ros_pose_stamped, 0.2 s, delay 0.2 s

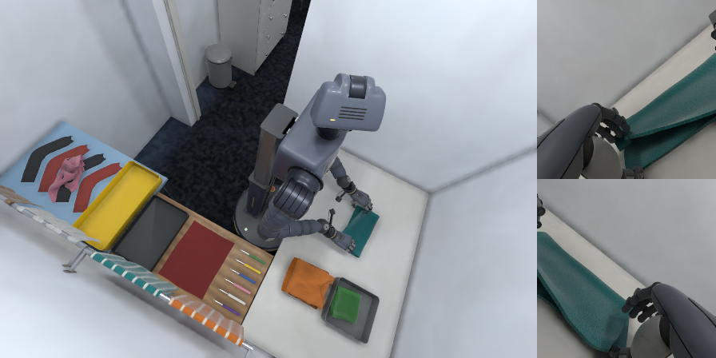R 449 -61 813, 44 5 -90, 89 9 44, 48, tips 15 15 124, 21 79 125, 4 78 125, -12 79 122, -28 81 109. L 445 163 815, 44 -3 -90, -90 5 -44, 52, tips 15 -15 124, 21 -83 124, 5 -82 125, -12 -79 122, -27 -81 109. Base. Camera 48 -497 2085, -10 38 -92, 85 51 12
right_pose: {position: {x: 0.4494, y: -0.0608, z: 0.8132}, orientation: {x: 0.654, y: 0.722, z: 0.168, w: 0.149}}
right_gripper: {position: 0.0482}
right_thumb: {thumb_x: 0.0153, thumb_y: 0.0153, thumb_z: 0.1241}
right_index: {index_x: 0.0211, index_y: 0.0786, index_z: 0.1251}
right_middle: {middle_x: 0.0042, middle_y: 0.0783, middle_z: 0.1249}
right_ring: {ring_x: -0.0125, ring_y: 0.0787, ring_z: 0.1215}
right_little: {little_x: -0.0276, little_y: 0.0812, little_z: 0.1093}
left_pose: {position: {x: 0.4454, y: 0.1634, z: 0.8148}, orientation: {x: -0.669, y: 0.708, z: -0.165, w: 0.154}}
left_gripper: {position: 0.0524}
left_thumb: {thumb_x: 0.0153, thumb_y: -0.0148, thumb_z: 0.1241}
left_index: {index_x: 0.0211, index_y: -0.0826, index_z: 0.1244}
left_middle: {middle_x: 0.0045, middle_y: -0.0819, middle_z: 0.1250}
left_ring: {ring_x: -0.0123, ring_y: -0.0790, ring_z: 0.1217}
left_little: {little_x: -0.0271, little_y: -0.0811, little_z: 0.1093}
base: {forward: 0.0000, left: 0.0000, turn_left: 0.000}

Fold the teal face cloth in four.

right_pose: {position: {x: 0.4487, y: -0.0608, z: 0.8133}, orientation: {x: 0.654, y: 0.722, z: 0.168, w: 0.149}}
right_gripper: {position: 0.0485}
right_thumb: {thumb_x: 0.0152, thumb_y: 0.0154, thumb_z: 0.1241}
right_index: {index_x: 0.0212, index_y: 0.0785, index_z: 0.1251}
right_middle: {middle_x: 0.0039, middle_y: 0.0791, middle_z: 0.1249}
right_ring: {ring_x: -0.0121, ring_y: 0.0792, ring_z: 0.1211}
left_pose: {position: {x: 0.4448, y: 0.1633, z: 0.8148}, orientation: {x: -0.669, y: 0.708, z: -0.166, w: 0.153}}
left_gripper: {position: 0.0480}
left_thumb: {thumb_x: 0.0152, thumb_y: -0.0150, thumb_z: 0.1241}
left_index: {index_x: 0.0209, index_y: -0.0768, index_z: 0.1256}
left_middle: {middle_x: 0.0045, middle_y: -0.0791, middle_z: 0.1257}
left_ring: {ring_x: -0.0123, ring_y: -0.0792, ring_z: 0.1218}
left_little: {little_x: -0.0271, little_y: -0.0813, little_z: 0.1093}
